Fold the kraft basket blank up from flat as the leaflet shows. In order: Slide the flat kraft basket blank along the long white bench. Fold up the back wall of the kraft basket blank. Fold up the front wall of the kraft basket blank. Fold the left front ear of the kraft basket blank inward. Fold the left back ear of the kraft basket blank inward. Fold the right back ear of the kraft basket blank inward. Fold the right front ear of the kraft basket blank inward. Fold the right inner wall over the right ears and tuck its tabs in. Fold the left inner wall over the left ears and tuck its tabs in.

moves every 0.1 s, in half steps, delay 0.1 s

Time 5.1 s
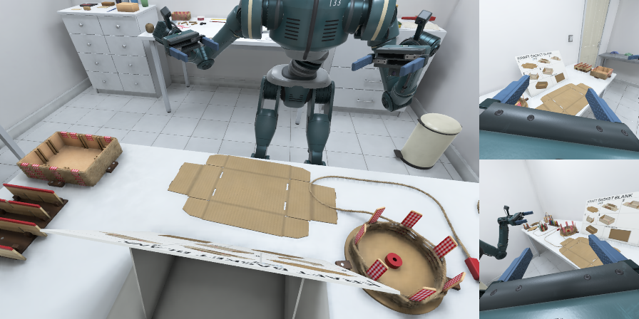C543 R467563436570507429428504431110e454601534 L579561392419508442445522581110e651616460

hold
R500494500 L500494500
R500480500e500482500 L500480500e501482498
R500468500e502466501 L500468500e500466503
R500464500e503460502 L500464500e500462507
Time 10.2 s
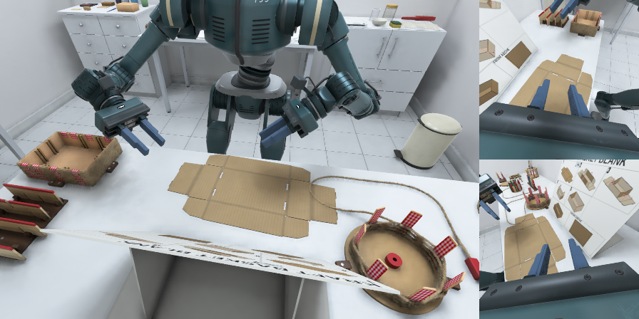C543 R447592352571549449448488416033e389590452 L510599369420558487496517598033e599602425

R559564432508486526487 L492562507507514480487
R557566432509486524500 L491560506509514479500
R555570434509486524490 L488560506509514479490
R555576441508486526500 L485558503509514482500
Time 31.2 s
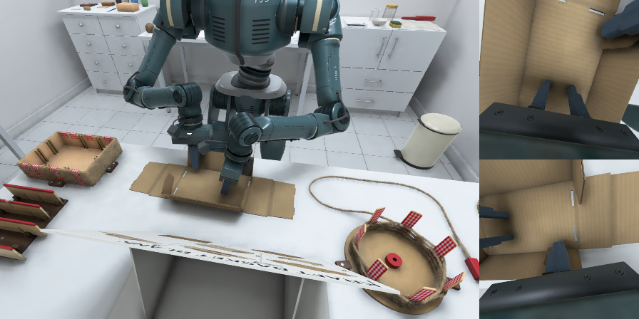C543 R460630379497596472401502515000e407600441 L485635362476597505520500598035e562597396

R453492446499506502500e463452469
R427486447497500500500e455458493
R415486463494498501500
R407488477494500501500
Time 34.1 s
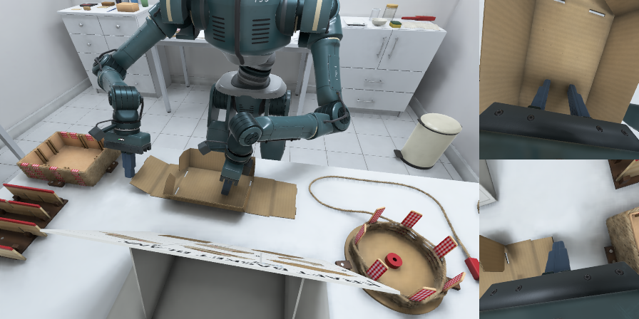C543 R415624365486592464403495525000e385582449 L486635362477597504520500598035e562597396

R530490493
R494512501500498493500
R457536510498498489500
R454562510498500483500
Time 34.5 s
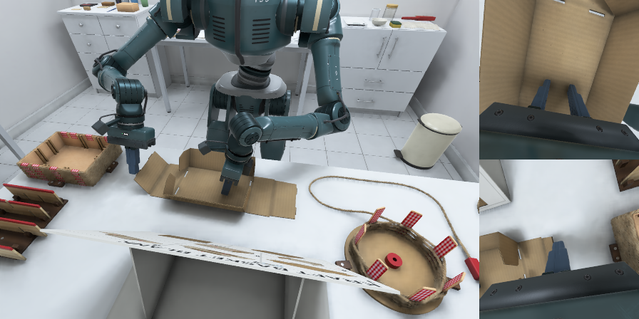C543 R418621364488593464403497524000e385582447 L486635362477597504520500598035e562597396

R472568507496500479500
R497544500495500484500
R514514495497500488500
R522488491498500483500
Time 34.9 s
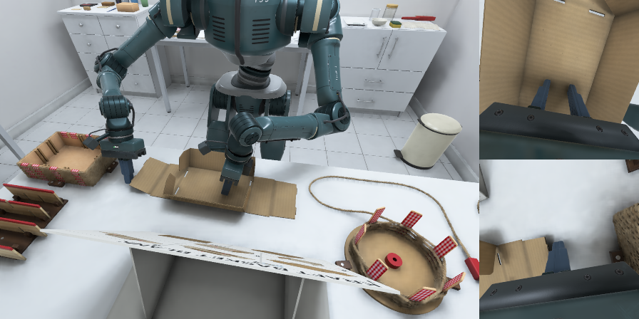C543 R412633366500592461403510524000e382583457 L486635362477597504520500598035e562597396

R520476493495500476500
R526474492492500471500
R529478492492500471500
R532484491495500474500
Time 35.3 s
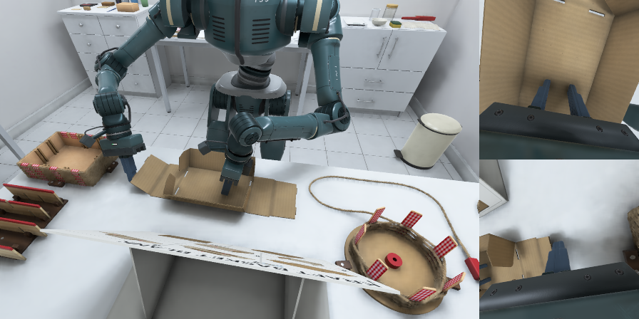C543 R416629365515589458406527523000e382583458 L486635362477597504519500598035e562597396

R532492491495500476512
R528494493496500482500
R519490495498500489527
R520482493498500489500
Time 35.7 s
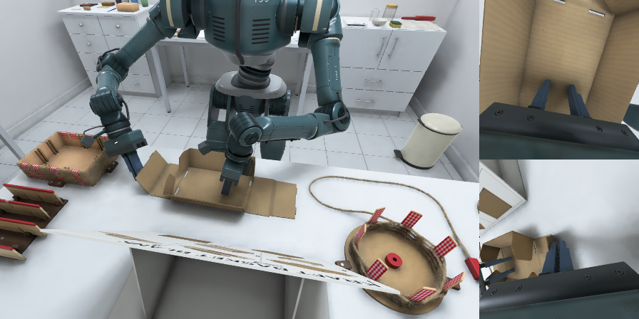C543 R423626363530583454412543521009e382585460 L486635362477597504519500598035e562597396

R522474494497500488521
R527470491
R533472490
R543476487
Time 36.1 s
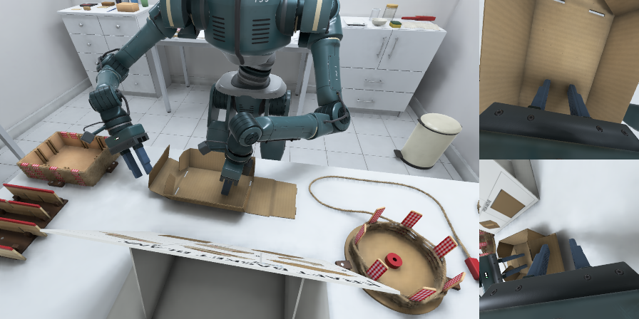C543 R428620362536580453416550521039e383585459 L486635362477597504519500598035e562597396

R548482486
R554490486
R554498486 L499514502
R548506486 L499496502
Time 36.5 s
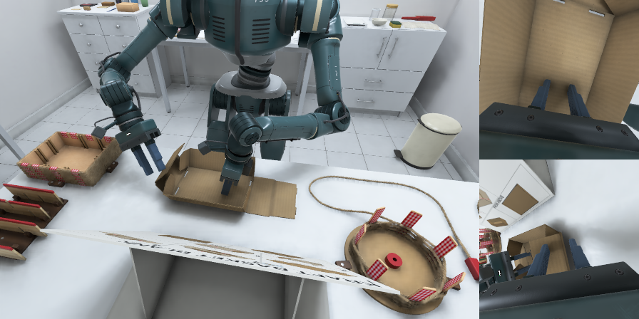C543 R439616360536580452416550520039e387587452 L486635362477597504519500598035e562597396

R541510489 L499472502502500501516
R525508494 L501440498
L510422497500502500531
L522420494500502497500e513464470
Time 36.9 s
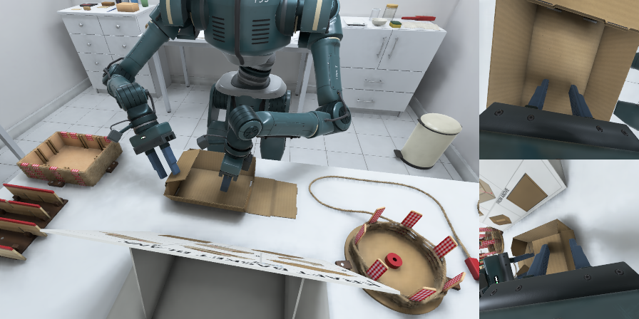C543 R447617357536580452416550521040e391589447 L485628362477597505520500598045e562595394

L534430491500502497529e534452465
L555458487501502498500e561450473
L571486483501502498518e570464491
L563504483501502498500
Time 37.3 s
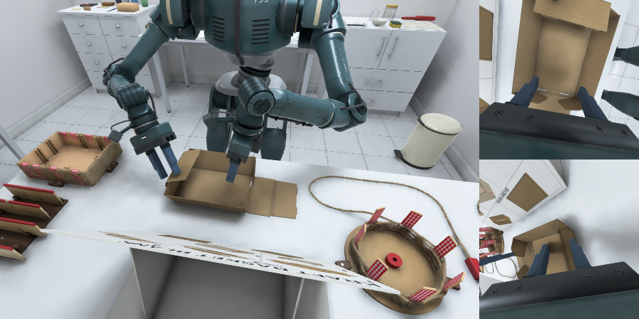C543 R447617357536580452416550521040e391589447 L493614360478598505521500598081e570586387

L544512488
L522510494501500498500
L507504498
hold
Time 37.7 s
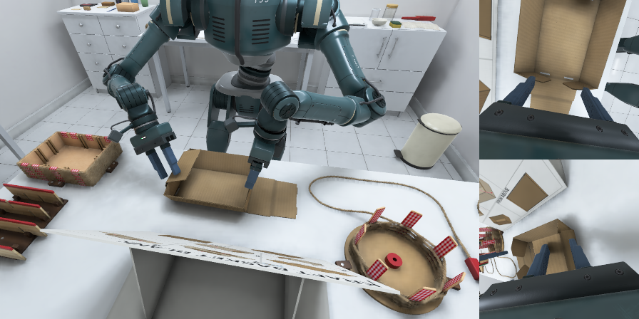C543 R447617357536580452416550521040e391589447 L504615358479598506522499598090e579584388

hold
L504508498498498499500
L505516496
L504520498500498500500
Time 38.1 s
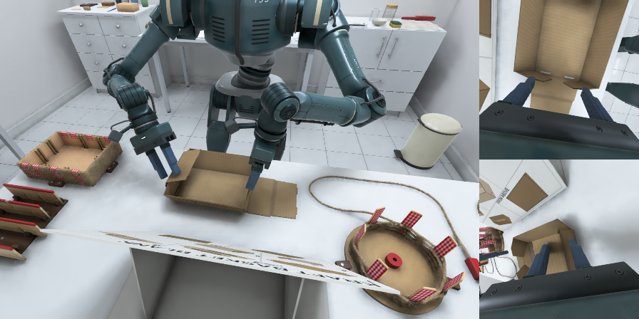C543 R447617357536580452416550521040e391589447 L504616357480598505521499598090e579584388

L501520498500500500487
L500516500500500500500
L500514500500500500474
L499514502
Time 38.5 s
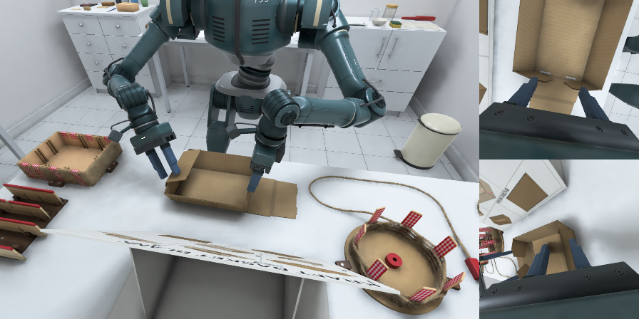C543 R447617357536580452416550521040e391589447 L504619357479598505520499598076e579585389

L499516502501500498478
L497516500
L497516500500500500480
L496518502
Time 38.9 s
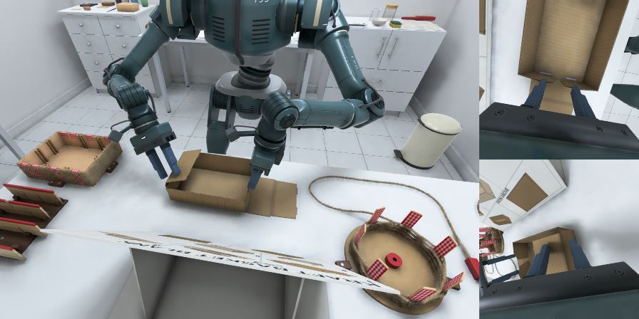C543 R447617357536580452416550521040e391590447 L504621357479598505520499598044e579585390

L494518501500500500485
L493518502
L492516501498500499500
L492518501
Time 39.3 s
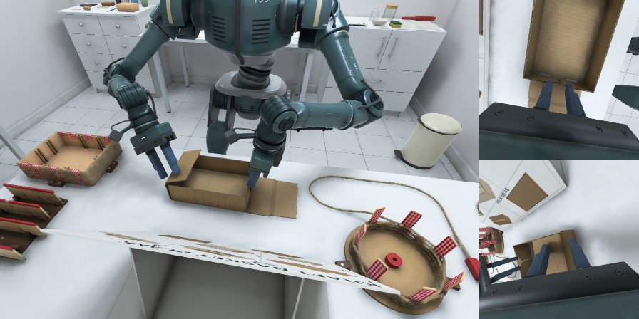C543 R447617357536580452416550521040e391590447 L503622357479598504520500598026e579586390

L494520501
hold
L499520502501500498497
hold
hold
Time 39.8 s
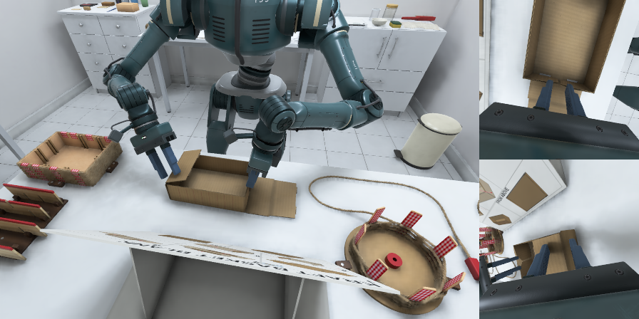C543 R447617357536580452416550521040e391590447 L503623357479598504520500598026e578586390

hold
hold
R505510496498500506497 L499514502501500498508
R510518493495502514500 L499512502
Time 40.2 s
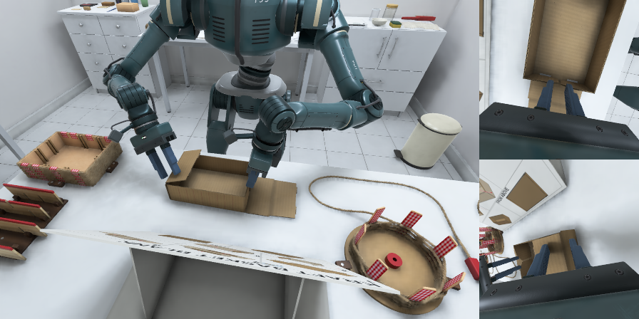C543 R447617357536580452416550520040e391590447 L503623357479598504520501598024e578586390

R509520494495504524497 L499510502
R505520496494504531500
R504520498492504534500
R501520498492504534496
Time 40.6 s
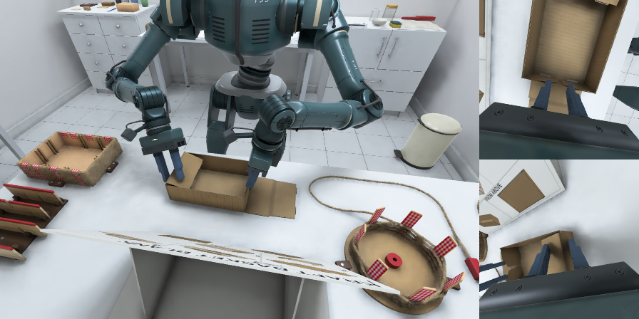C543 R449621357519583447408534521037e394591445 L503622357479598504520501598030e578586390

R500520500493504535500
R501520498492504534493
R498518499492502534500e519502482
R502518501493500532490e509490474
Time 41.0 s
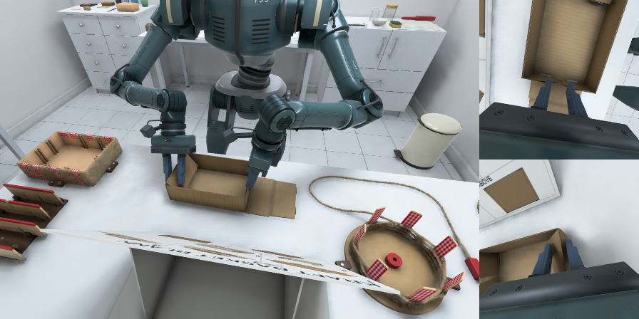C543 R449624357494581441403509522027e398593441 L502622357479598504520501598030e578586390

R496514502493500530500e488458463
R492512504493498522490e476432456
R489514504497498513490e479448471
R491516506e489480492
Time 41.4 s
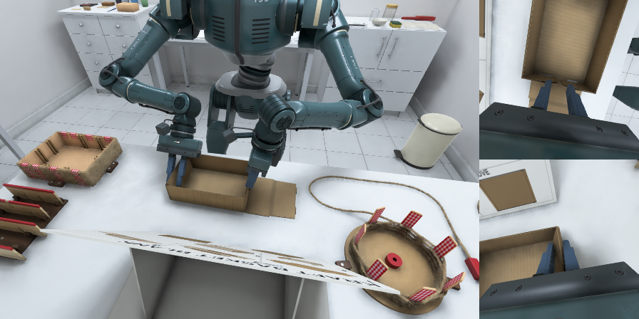C543 R447625357479574436403491522016e396584433 L502622357479598504520501598030e578586390

R494518505e496494499
R496522505504500501496e498496499
R498526503e500496497
R498530503e501496496
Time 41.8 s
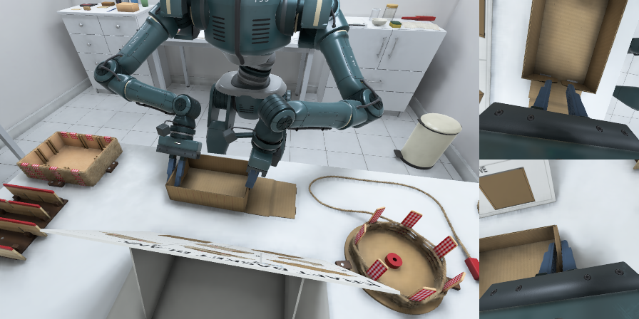C543 R446626357478573435403490522011e395581432 L502622357479598504520501598030e578586390

R498536503e502496494
R498540503502500501504e502498494
R500540503e502502497
R502538501e504506501
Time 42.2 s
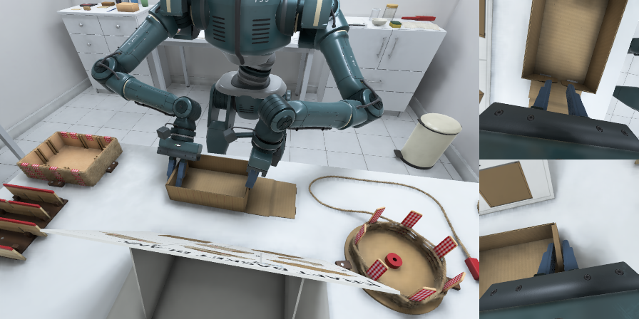C543 R446628357478575437403490523015e395578430 L502622357479598503520501598030e578586390

hold
R501530498493500502505
R503514500491500498500
R505498496489502494508
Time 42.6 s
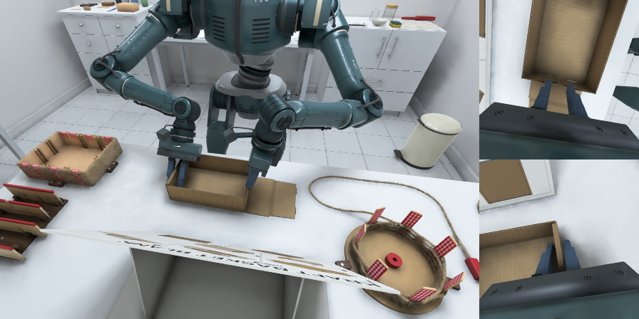C543 R446629358479577440403490521020e395577429 L502622357479598503520501598030e578586390

R511488496487502490500
R514484495487502487500
R506488495492502491500
hold
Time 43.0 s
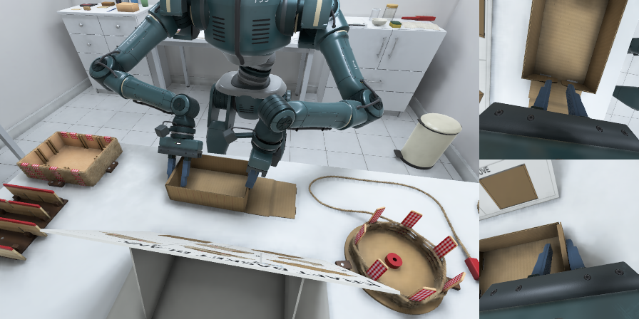C543 R449626357485575436403499522028e394577431 L502622357479598504520501598030e578586390

hold
hold
L500492503
R498502499500500500487 L503472502501498498500
R492504497 L513468493499484502497
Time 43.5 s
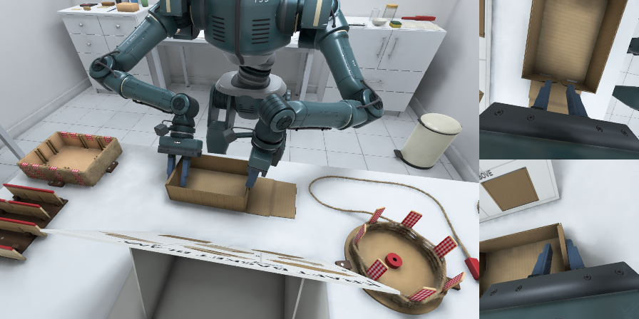C543 R449626357485574435403500522028e393577431 L503621357480598504520500598031e578585389

R488508496500498500483 L528478483498470503494
R488510499 L535490481499464504500
R489510502 L535492481499464504497e527508518
R492514501 L535492481498464503500
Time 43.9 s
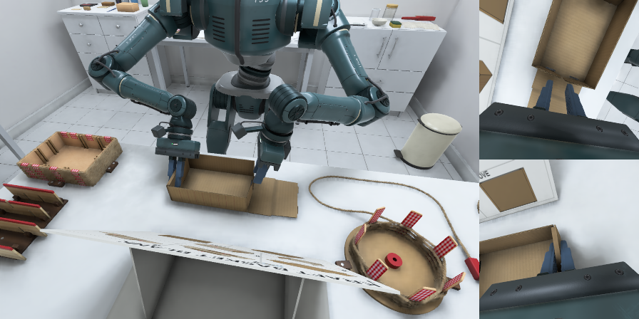C543 R447627356486574435402500522008e392577432 L508616354477597499502501600026e583584390

R494516501 L535494481498462503497
R497518500 L536496480498462503500
R497520500 L536498480498464503497
R496520502500500500500 L534500478498464503500
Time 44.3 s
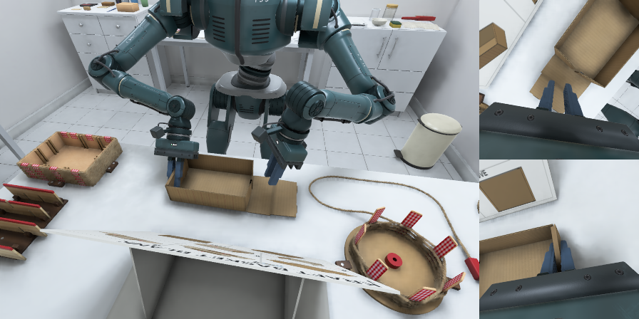C543 R446627356486574435402500522008e392577433 L515614350476597491473503596020e589585394

L536504480498464503497
L536506480498464503500
L536510480498464503497
L533514480498462503500
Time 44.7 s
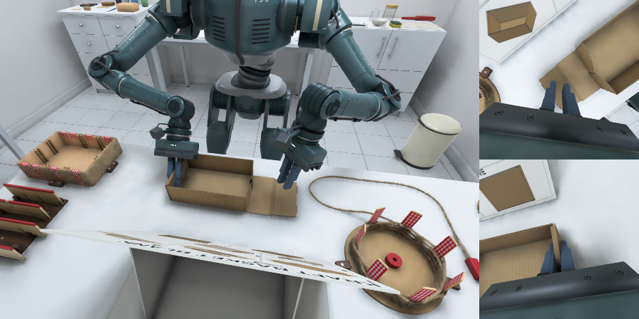C543 R446628356486575435402501522008e392577433 L524615346477596482448504585014e594585398

L531518483498464503500
L529524485496464505500
L527528485496464505497
L523534487499464504500
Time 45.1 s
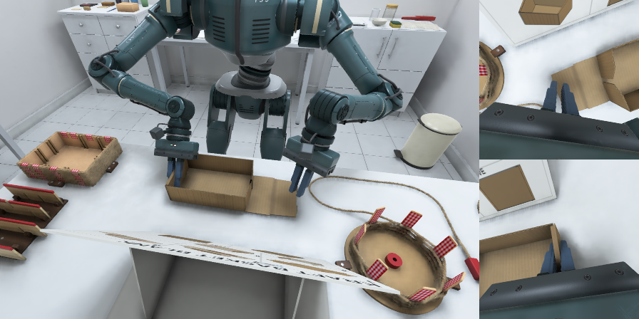C543 R446628356486575436402501522008e392577433 L531619342480594474426503567011e598587402

L518536489499464504495
L514538491498462503500
L512536491498462503500e489526517
L508530493498464503500
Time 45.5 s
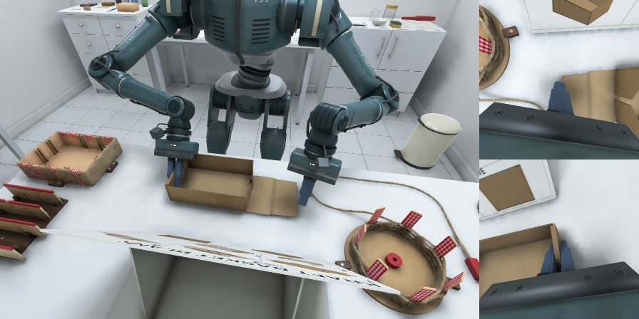C543 R446628356486575436402501522008e392577433 L535626340486593467410501543000e599590406

L504522498498466503500
L501512498499478502500
hold
hold
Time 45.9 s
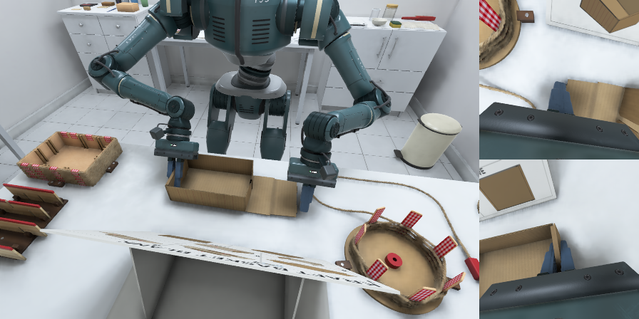C543 R446628356486575436402501522008e392577433 L537631339492593463402500521000e596594409

L501500498
L498504499
L490520500500500497500
L480534503498500493500
L474526505499500494500
